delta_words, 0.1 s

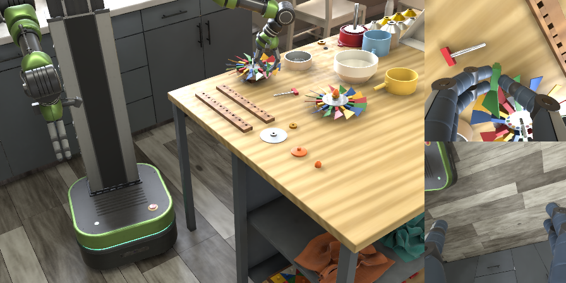R -479 765 1156, 0 100 0, 35 0 -94, 126, tips 0 -75 146, 12 74 147, -12 74 147. L 176 894 1819, 3 100 -4, -99 3 17, 7, tips 0 12 145, 12 -12 146, -12 -13 146. Base. Camera 1810, -3 56 82, 100 6 0

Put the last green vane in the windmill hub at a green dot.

R right 0 L right 5 away 52 cw 25 close 7t500491497i500507497m500506497 B500500500
